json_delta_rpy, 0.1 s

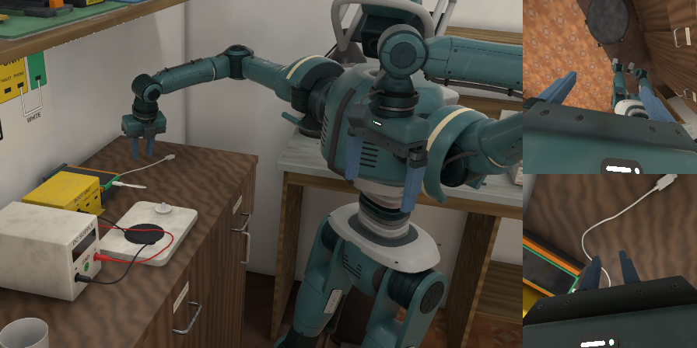R 359 -564 91, -1 -26 -97, -100 3 0, 32. L 312 276 350, 0 0 -100, 0 -100 0, 110. Base. Camera 887 787 713, -52 -74 -43, -83 55 6

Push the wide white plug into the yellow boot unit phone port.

{"right": {"position": {"x": -8.4, "y": -7.6, "z": -0.6}, "rotation": {"roll": 0.0, "pitch": -0.1, "yaw": -3.9}}}
